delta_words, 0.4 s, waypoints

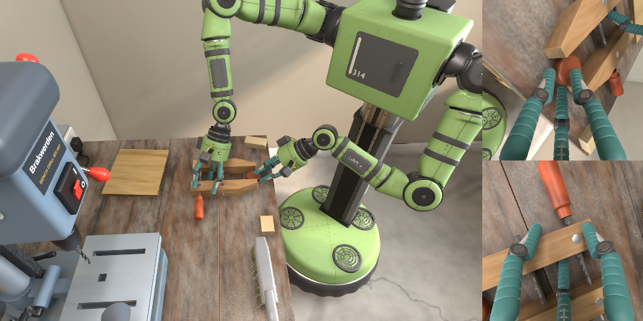R -108 725 562, -27 82 -50, -90 -40 -18, 56. L 61 736 614, -75 66 -3, -66 -75 -3, 22. Camera 760, 0 74 67, 100 0 0

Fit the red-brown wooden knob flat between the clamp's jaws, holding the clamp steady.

R left 1 down 2 tipaway 0 close 5 L left 32 near 1 tipaway 0
